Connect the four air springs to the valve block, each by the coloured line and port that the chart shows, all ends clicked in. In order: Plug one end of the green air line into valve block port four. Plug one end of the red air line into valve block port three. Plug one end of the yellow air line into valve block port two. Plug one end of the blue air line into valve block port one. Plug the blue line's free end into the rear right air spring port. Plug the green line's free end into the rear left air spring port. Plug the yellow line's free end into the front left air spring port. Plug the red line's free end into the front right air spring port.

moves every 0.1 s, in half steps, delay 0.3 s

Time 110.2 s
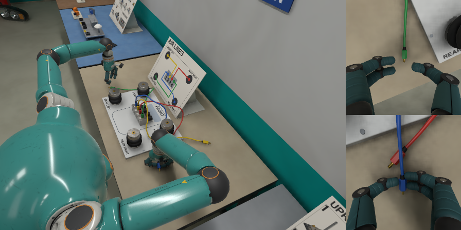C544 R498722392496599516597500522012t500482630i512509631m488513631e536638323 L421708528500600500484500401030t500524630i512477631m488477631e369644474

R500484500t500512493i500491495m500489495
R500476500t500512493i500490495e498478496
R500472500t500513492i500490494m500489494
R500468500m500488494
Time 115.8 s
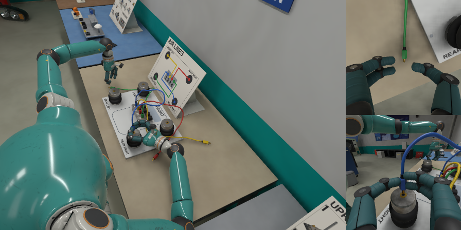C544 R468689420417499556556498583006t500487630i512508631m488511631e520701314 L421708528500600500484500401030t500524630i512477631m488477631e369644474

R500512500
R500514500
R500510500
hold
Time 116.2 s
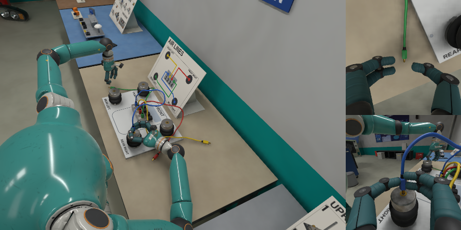C544 R468690420417499556556498583006t500487630i512508631m488511631e520701314 L421708528500600500484500401030t500524630i512477631m488477631e369644474

hold
R500510500
R500516500
R500518500
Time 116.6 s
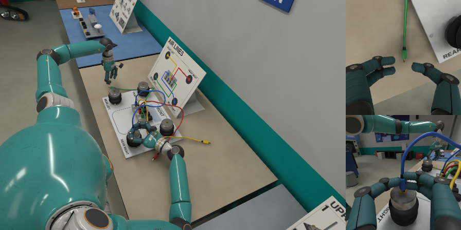C544 R468691420417499556556498583006t500487630i512508631m488511631e519702314 L421708528500600500484500401030t500524630i512477631m488477631e369644474

R500516500
hold
R500514500
hold
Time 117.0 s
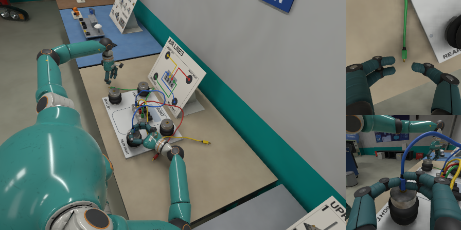C544 R468693420417498556556498583006t500487630i512508631m488511631e519703314 L421708528500600500484500401030t500524630i512477631m488477631e369644474

hold
R500518500
R500522500
R500522500
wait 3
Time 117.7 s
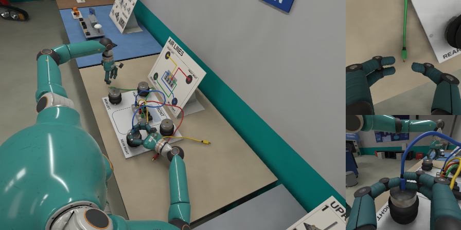C544 R468694420417498556556498583006t500487630i512508631m488511631e518703314 L421708528500600500484500401030t500524630i512477631m488477631e369644474

hold
R500506500
R500500500e506492499
R500498500
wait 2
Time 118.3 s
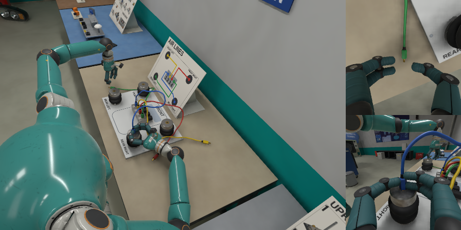C544 R468694420417499556556498583006t500487630i512508631m488511631e519703313 L421708528500600500484500401030t500524630i512477631m488477631e369644474

L507516497500498500500
L511536495500496500500
L511548495500494500500
L507550497
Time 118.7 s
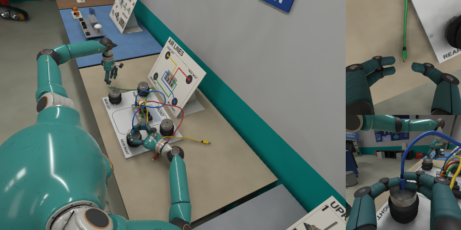C544 R468694420417499556556498583006t500487630i512508631m488511631e519702313 L421709528500600500484500401030t500524630i512477631m488477631e370644474

L504544498
L500534500499498498500
L500522500
L500514500500500500500
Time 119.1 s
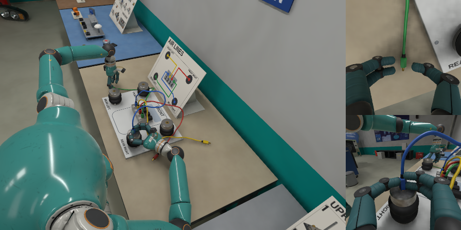C544 R468694420417499556556498583006t500487630i512508631m488511631e519702313 L423719527500600500487500401030t500524630i512477631m488477631e372645475

hold
L500502500
hold
hold
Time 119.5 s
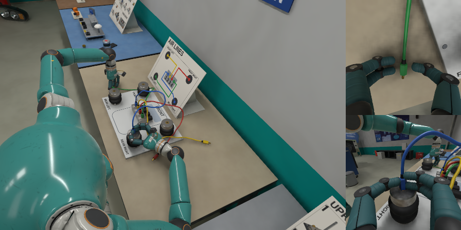C544 R468694420417499556556498583006t500487630i512508631m488511631e519702313 L423723527500600500488500401030t500524630i512477631m488477631e373646476

Lt500495500i500504500m500504500
Lt500494500i500505500m500505500
Li500505500m500505500
Lt500497500i500505500m500505500
Lt500498500i500505500m500505500
Lt500498500i500505500m500505500
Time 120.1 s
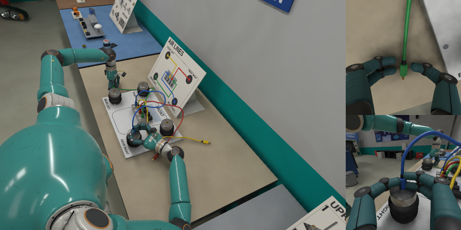C544 R468694420417499556556498583006t500487630i512508631m488511631e519702313 L424723527500600500488500401023t500520630i512480631m488480631e373646476

Lt500497500i500505500m500505500
Lt500496500i500505500m500505500
Lt500496500i500505500m500505500
Lt500501500i500505500m500499500
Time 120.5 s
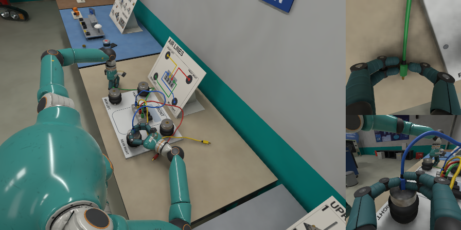C544 R468694420417499556556498583006t500487630i512508631m488511631e519702313 L423723527500600500488500401014t500517630i512486631m488486631e373646476

Lt500500499i500501500m500501499
Lt500493496i500505497m500507497
Lt500486492i500509494m500512494
Lt500482489i500513492m500515492
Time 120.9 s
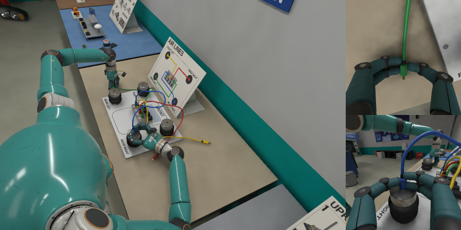C544 R468694420417499556556498583006t500487630i512508631m488511631e519702313 L423723527500600500488500401011t500516630i512490631m488487631e373646476

Li500513492
L499496498
L499490498m500515491
L500480500
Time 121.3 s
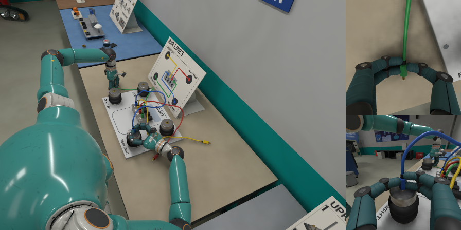C544 R468694420417499556556498583006t500487630i512508631m488511631e519702313 L423723527500600500488500401006t500513628i512491630m488489631e373646476

L500474500
L500468500
L498470501
L498482501
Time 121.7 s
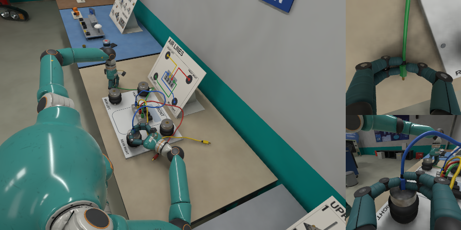C544 R468694420417499556556498583006t500487630i512508631m488511631e519702313 L423720527500600500488500401006t500513628i512491630m488489631e372645475

L500494500
hold
hold
Rt500518488 L500496500
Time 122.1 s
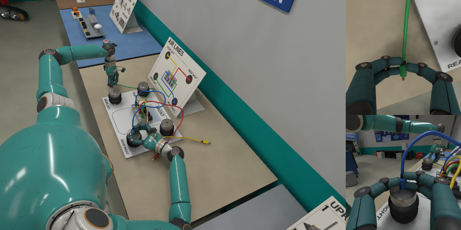C544 R468694420417499556556498583006t500487630i512508631m488511631e519702313 L423715527500600500488500401006t500513628i512491630m488489631e371644475

Rt500515490i500489492m500487492 L499476498
Rt500505496i500500497m500498497 L501452497501500497500
Rt500493499i500511499m500509499 L501430493505500496500
Rt500489500i500513499m500512499 L503416488506502493500
Rt500488501i500514501m500513500 L505404481510504487500
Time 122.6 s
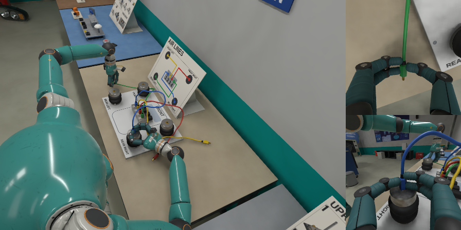C544 R468694420417499556556498583006t500487630i512508631m488511631e519702313 L423712527500600500488500401006t500513628i512491630m488489631e370644474

Rt500493501i500508501m500507500 L506396473513506479500
L505396467515506474500
Rt500501500 L505400463516508471500
R510496493498500496500t500501500 L506408460514510468500
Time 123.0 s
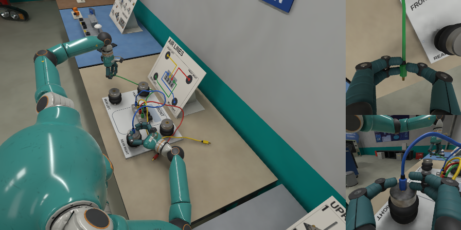C544 R468693420417499556556498583028t500476629i512521630m488522630e519702313 L425693524509599506486507401006t500513628i512491630m488489631e363647471

R522490486495500493500 L506412460511512465500
R532484477493500490500 L504416459509514461500t500483488i500513492m500515491
R540480472492500486500 L503422457508516459500
R546476466488500483500 L500426456506516458500t500483488i500514490m500517490
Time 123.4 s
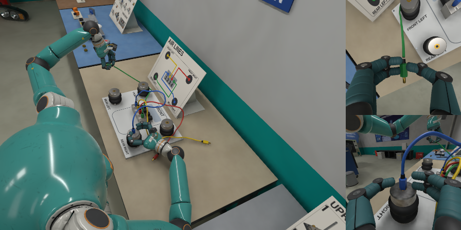C544 R470693419417501556556498583030t500476629i512523630m488523630e521700312 L427672516531594516483522404005t500513630i512493630m488489631e356654466

R549474463488500483500 L499434457501516458500e488542483
R551472462488500483500 L497446458498514455500e489548481
R550472460488500483500 L500468461493514455500t500486490i500507495m500520487
R558472453486504484500e535438454 L508496468488514457500t500491495i500507497m500509496
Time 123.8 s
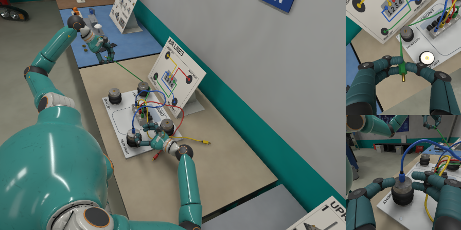C544 R479689413418514556556498583030t500476630i512523630m488523630e529690306 L430658508558580516481533408001t500510629i512496631m488487633e353663463

R564468441485508485500 L509512472486514458500
R563472429484514488500 L507526471481512458500t500491495i500508497m500509496
R559478421484518489500 L504534474479508457500t500490493
R555484417484522489500 L503544481477506458500t500489493m500509494
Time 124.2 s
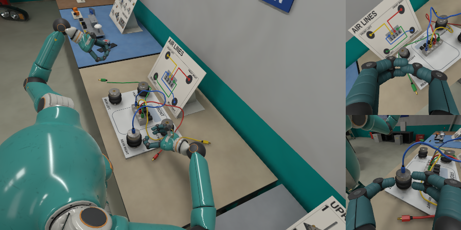C544 R490684404422529555558499582030t500476630i512523630m488523630e536677296 L430652499582557506483534408000t500503625i512500626m488499627e353678458

R549492417485522491500e492448398 L501550488475504458500t500491495i500506497m500507495
R546496421487522490500e485448406 L499558494473502459500t500492496i500505498m500506496
R543496424489520490500e478450411 L501566497472500462500t500494496i500504498m500505497
R538496433489516490500 L504580498476498469500t500494496i500504498m500504497
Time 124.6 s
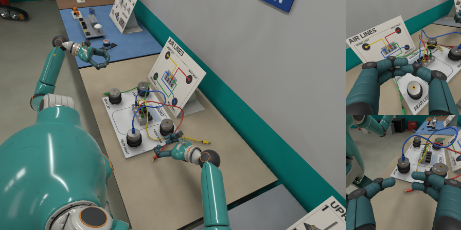C544 R503680387434542562569503572030t500476630i512523630m488523630e537666274 L432659494596529494487524404000t500503626i512500627m488500628e358698447

R532500442491512489500 L509592500481498476500t500494497i500503499m500504497
R526504456493508490500 L511590500487498486500t500494496i500504498
R522506466494506492500 L511574500493498494500t500494496
R511504480 L506546499497500497500t500495496i500504498
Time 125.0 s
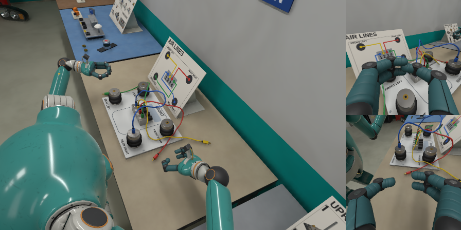C544 R512680371447553566579503562030t500476630i512523630m488523630e532656258 L432674493600501492492508401000t500503627i512500628m488499629e367715434

R504502494499500498500 L502520499
Lt500494496
L500502500
hold
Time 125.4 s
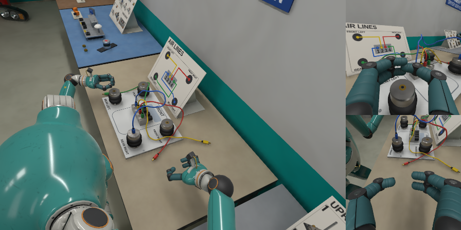C544 R516681365452557566581500559030t500476630i512523630m488523630e530654254 L434688493600494492493504400000t500504627i512499628m488499629e371719429

hold
hold
hold
hold
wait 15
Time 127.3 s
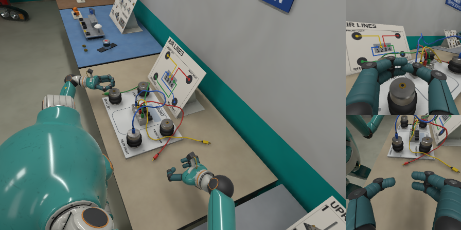C544 R516681365452557566581500559030t500476630i512523630m488523630e530654254 L434688493600495492492504400000t500504627i512499628m488499629e371719429

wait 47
L497496503500500509500
L494494507500502520500t500500499i500498500m500499499
L491492508499506529500t500511503i500487502m500488501
L489494509499508533500t500518503i500479502m500480501
L488494512497508538500t500518503
L487494515495506544500t500513502i500487501m500487501
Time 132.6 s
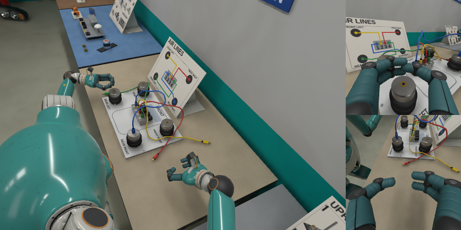C544 R516681365452557566581500559030t500476630i512523630m488523630e530654254 L433687494599508490490503401000t500505628i512497628m488496629e366715433

L486494517494506546500t500506500m500494500
L486494517492506547500
L486494517492504547500i500499500
L486496517492502547500t500500499
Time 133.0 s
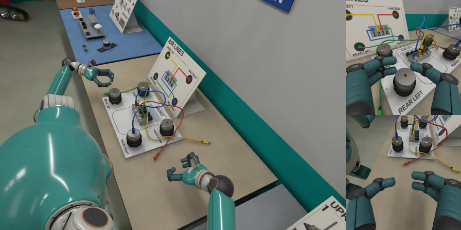C544 R516681365452557566581500559030t500476630i512523630m488523630e530654254 L430687497591537484485495401029t500524631i512478630m488478631e357701444

L484498518494500546500
L484498518496500545500e484406538
L484502518497498547500e490402537
L485504520497498547500e500404535
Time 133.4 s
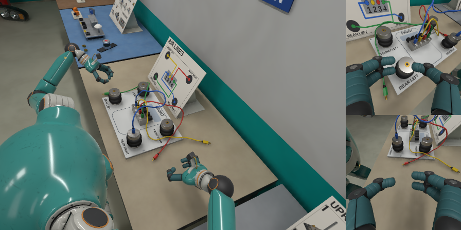C544 R516681365452557566581500559030t500476630i512523630m488523630e530654254 L426687501573565479486484402030t500524630i512477630m488477630e353683455

L485506520499496546500e507408532
L485510520499496548500e518414531
L483514521501496548500
L483514521502494545500
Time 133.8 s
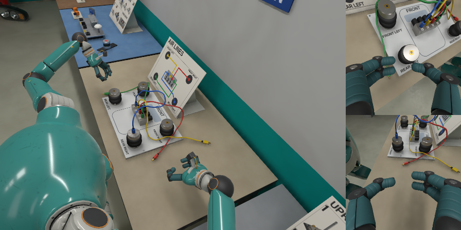C544 R516681365452557566581500559030t500476630i512523630m488523630e530654254 L422688505546586478494478403030t500524629i512477630m488477630e352662462

L485518520504494540500
L488520516505494535500
L490524513505496526500
L491526510504498518500
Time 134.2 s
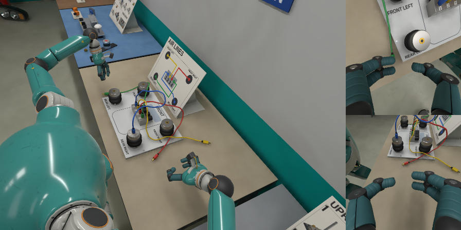C544 R516681365452557566581500559030t500476630i512523630m488523630e530654254 L418691509516597480505479402030t500524629i512477630m488477630e358650468

L494518507502500510500
L499506503
hold
hold
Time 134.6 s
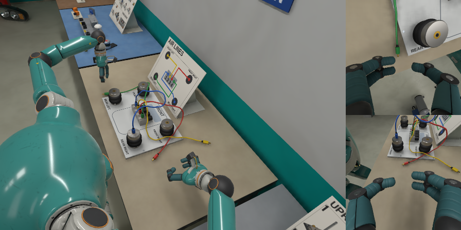C544 R516681365452557566581500559030t500476630i512523630m488523630e530654254 L416696512502598483510482402030t500524629i512477630m488477630e362646470

L503524501504496498500t500496500i500504500m500504500
L504548505506494499500t500496499i500503499m500503499
L505562507508494499500t500497500i500503500m500503500
L504568505508494499500t500496498i500503499m500503499
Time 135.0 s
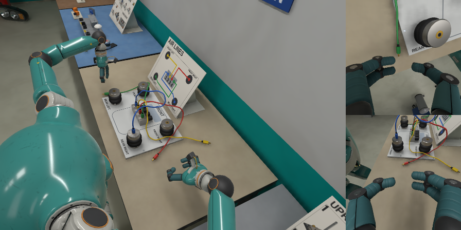C544 R516681365452557566581500559030t500476630i512523630m488523630e530654254 L416698512502599484511484402029t500524629i512477630m488478630e361647470

L503574503508492499500t500491496i500508497m500508497
L503574501508494499500t500500499i500501500m500501500
L502558499t500497499i500504499m500504499
L500538500502498499500t500505503i500497502m500497502
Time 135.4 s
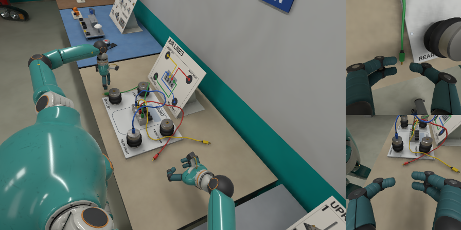C544 R516681365452557566581500559030t500476630i512523630m488523630e530654254 L417713513503599490516489402018t500518628i512482629m488482629e360650469

L500522500
L498514501t500503502
L498506501
Lt500501501
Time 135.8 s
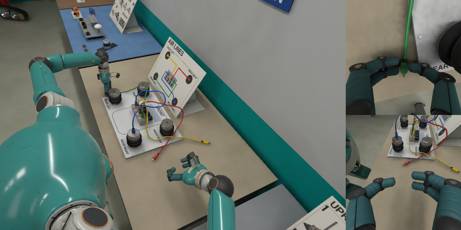C544 R516681365452557566581500559030t500476630i512523630m488523630e530654254 L417722513503600492518491402019t500519629i512483630m488483630e360652469

hold
hold
L498502501
L498500501t500501502
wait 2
Lt500496500i500504500m500504500
